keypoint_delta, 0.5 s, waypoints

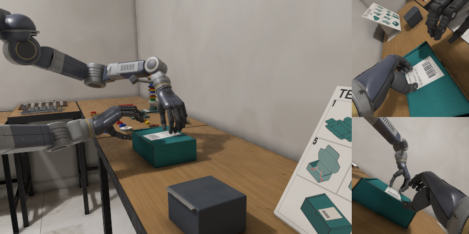R -143 215 927, 71 53 47, 44 -85 30, 50, tips 15 15 125, 21 80 126, 4 79 126, -12 77 122, -28 83 110. L -34 242 1020, -1 100 0, -48 0 87, 42, tips 15 -19 124, 21 -76 125, 4 -76 125, -13 -77 122, -28 -79 110. Base. Camera 1095, -1 20 98, 100 3 0

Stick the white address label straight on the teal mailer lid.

R526438408481537487519464513t500478500i500521500m500522499r500524499l500518495 L475509484488500502509502504t500502500i500500500m500499500l500500500 B500500500
